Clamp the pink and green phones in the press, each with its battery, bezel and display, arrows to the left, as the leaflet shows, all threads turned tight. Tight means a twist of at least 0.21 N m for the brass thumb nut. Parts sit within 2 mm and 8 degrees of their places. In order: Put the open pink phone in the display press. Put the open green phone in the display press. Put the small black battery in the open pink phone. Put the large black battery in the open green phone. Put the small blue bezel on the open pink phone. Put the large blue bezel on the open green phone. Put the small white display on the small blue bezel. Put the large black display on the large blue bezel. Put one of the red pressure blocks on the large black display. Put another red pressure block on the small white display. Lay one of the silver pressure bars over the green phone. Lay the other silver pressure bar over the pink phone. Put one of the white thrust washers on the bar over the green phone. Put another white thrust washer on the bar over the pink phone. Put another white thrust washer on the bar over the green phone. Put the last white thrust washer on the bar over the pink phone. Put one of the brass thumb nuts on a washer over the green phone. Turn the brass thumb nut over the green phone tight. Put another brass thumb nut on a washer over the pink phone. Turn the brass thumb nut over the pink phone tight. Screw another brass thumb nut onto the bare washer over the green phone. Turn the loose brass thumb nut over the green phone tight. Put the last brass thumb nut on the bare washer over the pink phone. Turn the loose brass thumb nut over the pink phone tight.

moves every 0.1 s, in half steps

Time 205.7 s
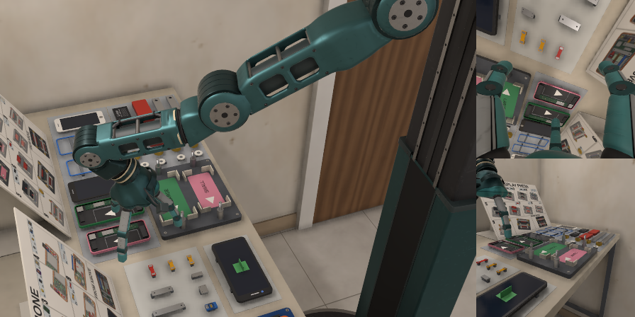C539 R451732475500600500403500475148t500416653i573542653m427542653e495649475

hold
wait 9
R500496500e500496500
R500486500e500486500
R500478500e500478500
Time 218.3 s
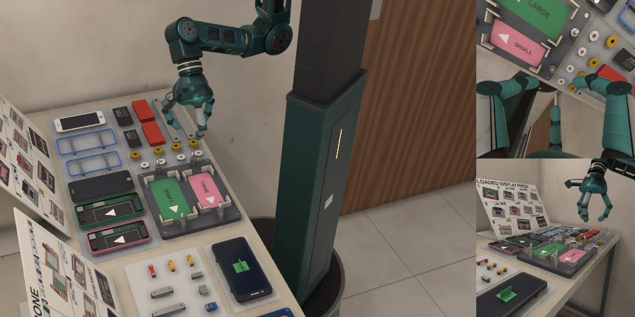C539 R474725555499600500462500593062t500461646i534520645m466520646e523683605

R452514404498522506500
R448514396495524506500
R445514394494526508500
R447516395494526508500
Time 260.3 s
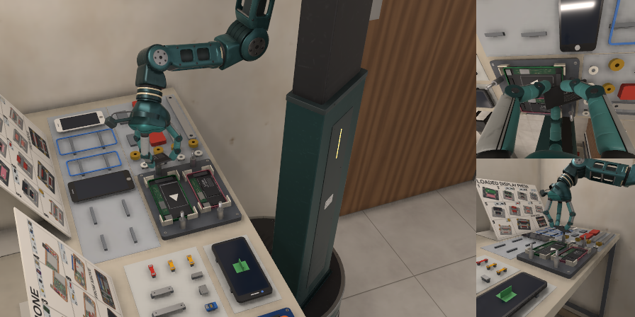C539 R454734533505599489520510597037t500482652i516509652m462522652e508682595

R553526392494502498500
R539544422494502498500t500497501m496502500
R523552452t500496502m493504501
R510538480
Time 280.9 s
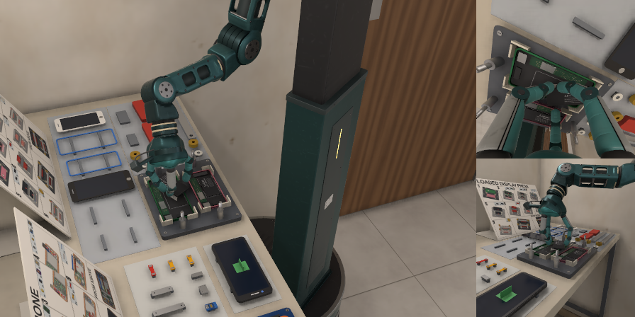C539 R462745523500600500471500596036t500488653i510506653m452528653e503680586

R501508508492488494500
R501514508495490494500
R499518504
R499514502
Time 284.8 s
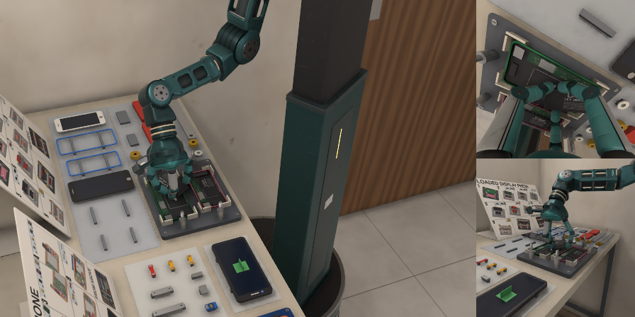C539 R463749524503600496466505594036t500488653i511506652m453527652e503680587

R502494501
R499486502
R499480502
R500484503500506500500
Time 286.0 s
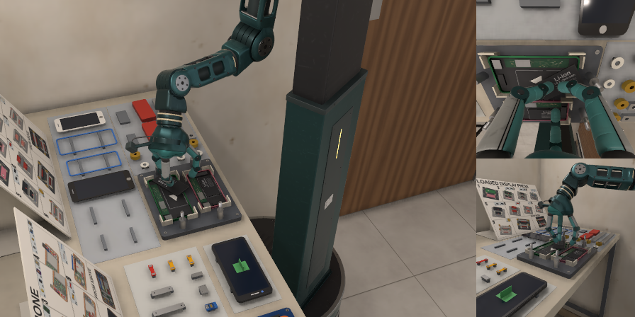C539 R463745531500600500516500599036t500488653i512507652m453527652e512682595

hold
hold
hold
Rt500492498i486492491m512493500
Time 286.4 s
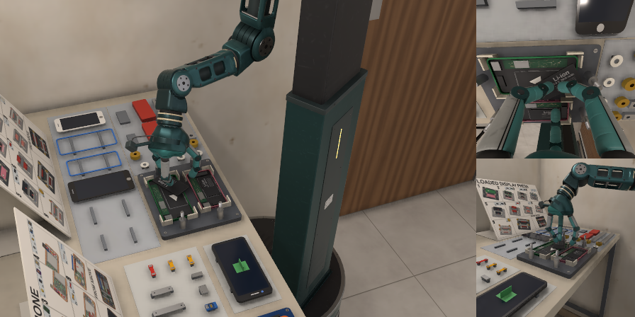C539 R463745532500600500517500599036t500487653i511506652m454527652e512682595

hold
Rt500490499i486492491m512493500
Rt500485501i490495492m510494500
Rt500484501i493496493
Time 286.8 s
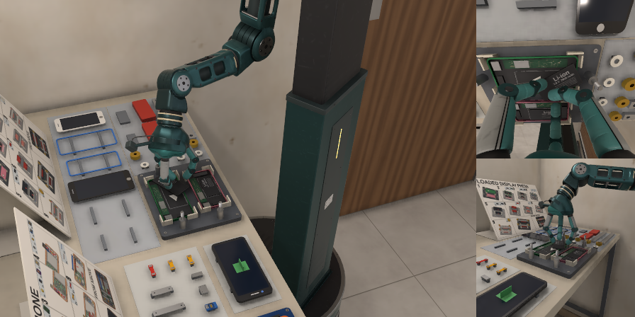C539 R463745532500600500517500599031t500472652i494497641m469518652e512682595

Rt500484501i496497494
Ri497498494
hold
hold
R503504502499498502500
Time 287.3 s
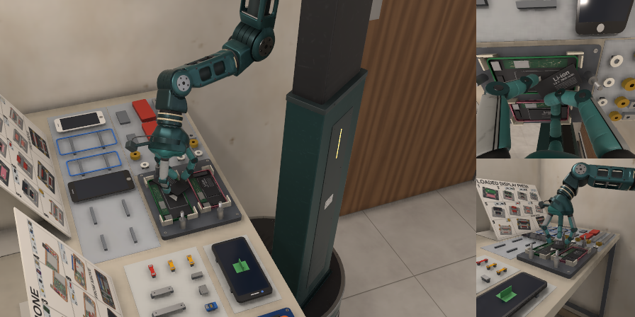C539 R463745532500600500517500599040t500459653i490494634m471517652e512682595

R505510506498496503500
R504518505
R503522502
R500516500
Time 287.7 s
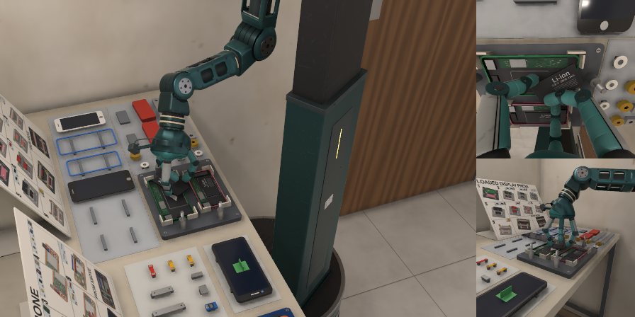C539 R464748532499600499515501599040t500459653i490494634m471517652e513683596

R498508499
R498504499
R498504499
hold
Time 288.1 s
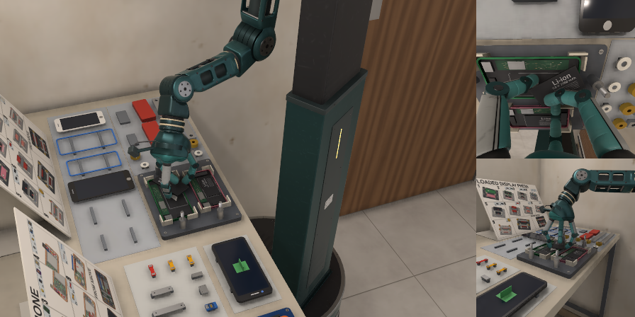C539 R463750532499600499515501599040t500459652i490494634m471517652e513683596

hold
hold
R500500500t500501500
hold
Rt500501499
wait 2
Rt500506501
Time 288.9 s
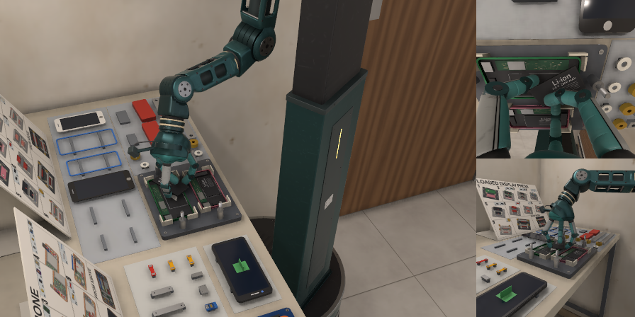C539 R463750532499600499515501599039t500461652i490494634m471517652e513683596

hold
Rt500506501
Rt500506501
R502500501t500507500
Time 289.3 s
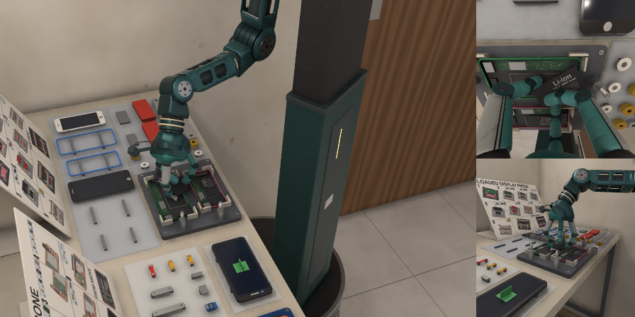C539 R463749532499600499515501599035t500466654i490494634m471517653e513682596

R502500501500500500500t500508500
Rt500510498m501499500
Rt500513496m502499499
Rt500513496m504498499
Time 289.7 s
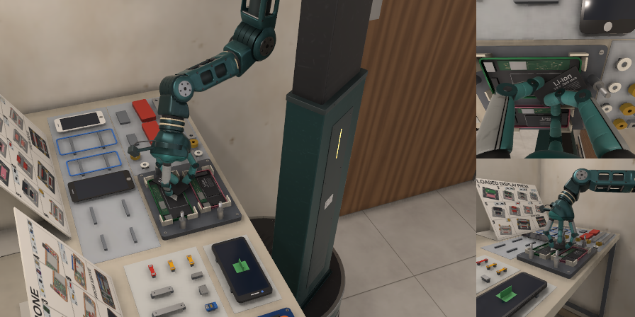C539 R463749532499600499515502599034t500470654i490494634m470517653e513683596

R500502503t500513496m505497499
Rm507496498
hold
hold
R502498504
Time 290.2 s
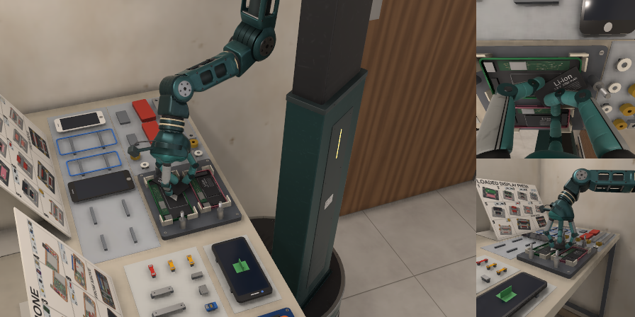C539 R463749532498600498515502599034t500470654i490494634m470517653e513683596

R500494503
R500486503
R500480503
R503484502
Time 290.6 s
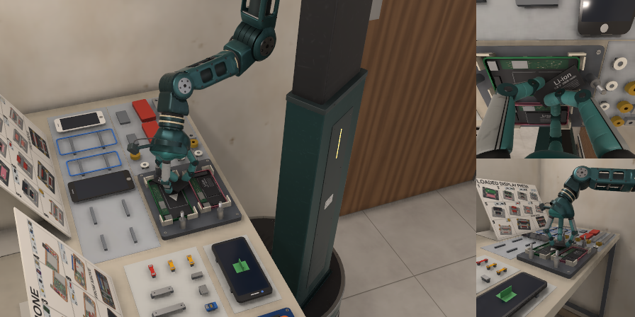C539 R463747532498600499515502599034t500470654i490494634m470517653e513683596

R502490501
hold
hold
hold
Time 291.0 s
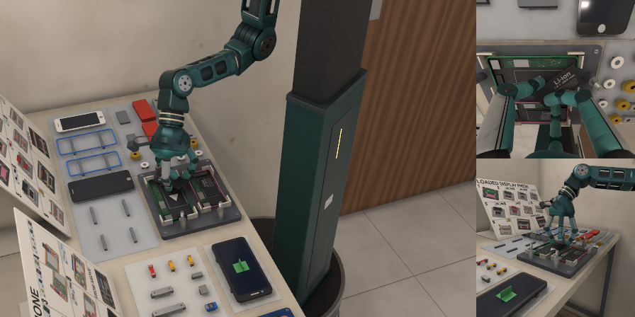C539 R463746532498600499515502599033t500471654i490494634m470517653e513683596

hold
hold
hold
hold
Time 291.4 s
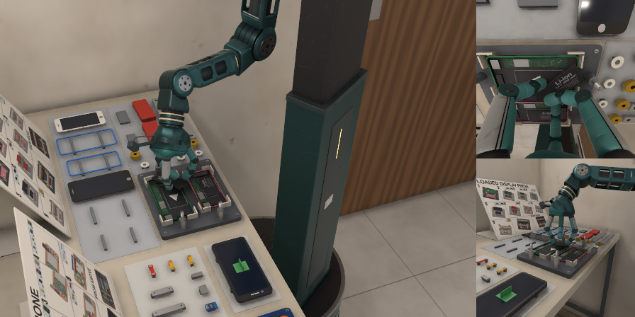C539 R463746532499600499515501599031t500474653i490494634m470517653e513683596

R501500498500502500500
R504500495500504500500
R504500491500506500500
R506500485498508499500
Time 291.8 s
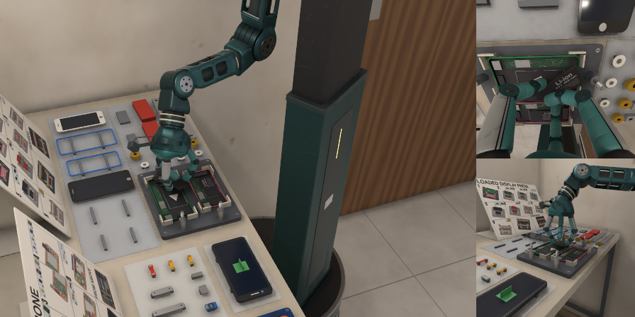C539 R464746531498600499517501598031t500474653i490494634m470517653e513683596

R508498483498510499500
R505498484500512500500
R504500485500514500500
R501502488500518500500
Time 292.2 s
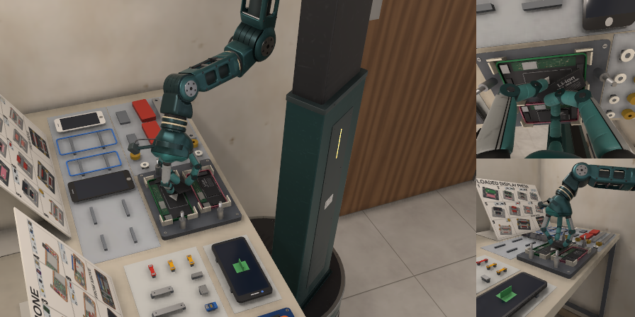C539 R465746528499600499526501597030t500477652i490494634m469518653e513682595

R501500488500524500500t500492501m505497499
R500500490499528502500m508495498
R500502490499528502500t500491501
R500502490500526500500t500495500m507496498
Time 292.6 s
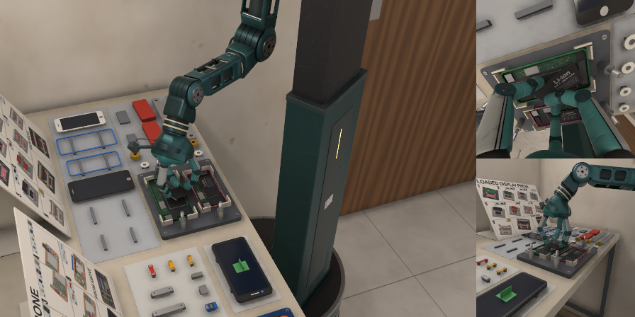C539 R465746525498600499544502590033t500468653i490494634m473516652e513682594

R498500493500516500500t500501499m505497498
R498500499500506500500t500509498m502499499
hold
Rt500508499m496502501
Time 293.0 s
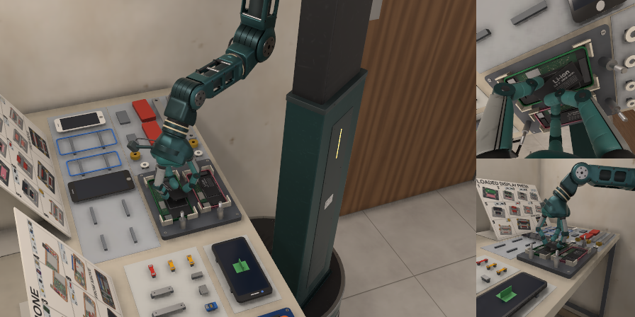C539 R465746524498600499550502586032t500470652i490494634m472516652e513682594

Rt500508499m496502500
Rt500507499m497501500
Rt500506500m501500500
Rt500502500m504498499
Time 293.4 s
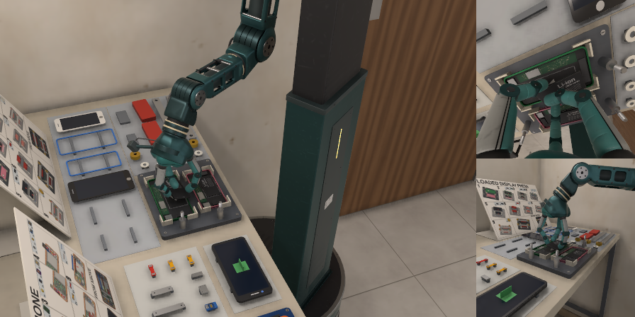C539 R465746525498600499550502587031t500477652i490494634m468519653e513682594

R500500500498500499500t500497500m507496499
R500502500495500496500
R497502500492502497500
R497502500491504496500
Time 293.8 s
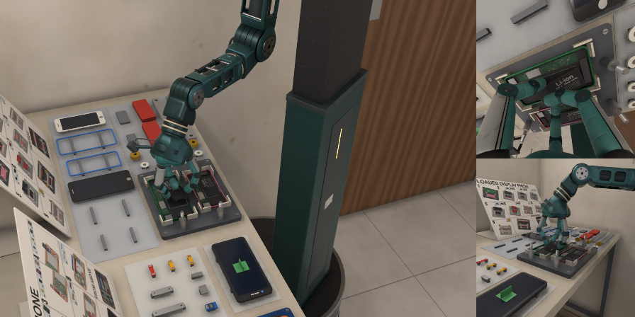C539 R465747525500600496551503586031t500473653i490494634m471517653e513682594

R497502500488506493500
R499502502485510494500
R500502500484510495500
R500504500485510494500t500499500m498501500
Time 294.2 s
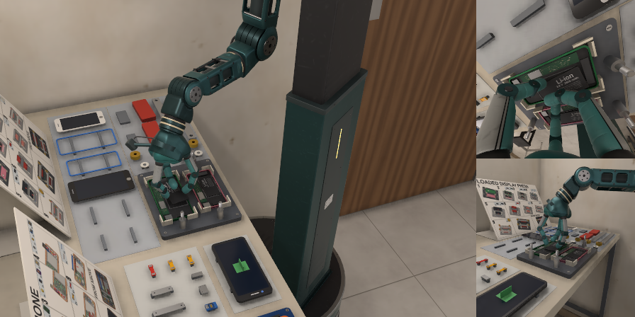C539 R464747524504599485556510582028t500474652i490494634m474515652e515683597

R500504500483510492500
R500504500482512494500
R502504501484512495500
R502506501484512495500
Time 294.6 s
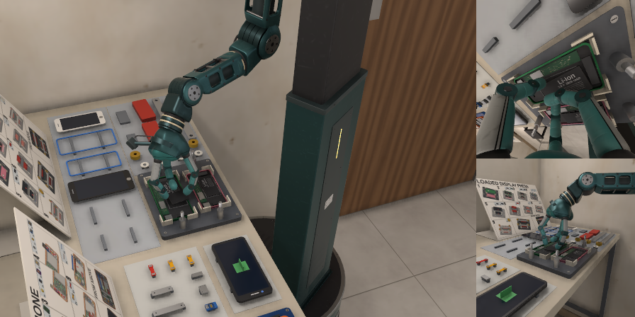C539 R465748524507596473563517576031t500473652i490494634m471517652e517683599

R502506501484512495500
R504504501484512495500
R504504501485512496500
R503504500488510499500
